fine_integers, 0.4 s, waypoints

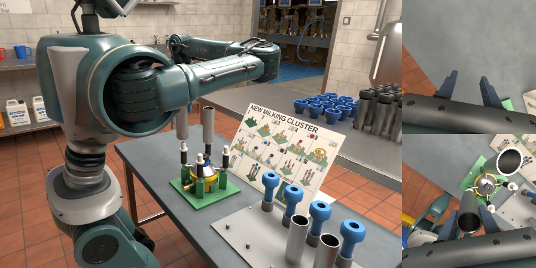R 301 55 308, -1 0 -100, 77 -64 -1, 42. L 369 330 134, 0 0 -100, 79 -62 0, 46. Base. Camera -132 -722 601, 50 76 -40, 84 -55 1
30099,5511,30788,-28423,-13318,110,4178,36947,32968,13400,28256,13702,-71,4642,0,0,0

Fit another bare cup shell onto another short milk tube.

30292,5446,29600,-28459,-13237,-20,3197,36947,32919,13442,28256,13701,-68,4642,-38,20,0
